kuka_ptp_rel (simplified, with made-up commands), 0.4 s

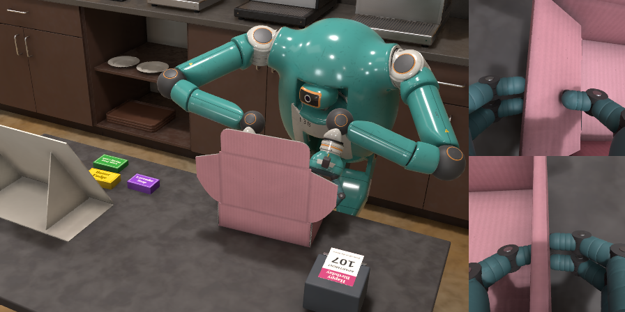R joints 84 57 -77 125 -157 79 0, 537 -107 23, 71 8 -70, 11 -99 0, 4, tips 0 -13 129, 12 8 130, -12 8 130. L joints 69 49 -44 127 -145 98 -9, 513 121 60, 57 -4 -82, 11 -99 12, 32, tips 0 22 127, 12 -26 129, -12 -28 129. Torso joints 402. Base. Camera 1757 503 910, -79 -39 -48, -45 89 1

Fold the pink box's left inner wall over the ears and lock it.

R: PTP_REL {A1 -0.17, A2 -0.08, A3 -0.09, A4 -0.19, A5 -0.11, A6 -0.17, A7 0.01}
R: GRIP(0.0)
L: PTP_REL {A1 10.36, A2 -1.71, A3 -15.92, A4 -3.08, A5 -3.34, A6 7.43, A7 3.42}
L: GRIP(5.3)
L: SET_thumb({thumb_x 0.0, thumb_y -1.9, thumb_z 0.7})
L: SET_index({index_x 0.0, index_y 5.0, index_z -0.8})
L: SET_middle({middle_x 0.0, middle_y 3.0, middle_z -0.3})
SET_torso({t1 0.9})
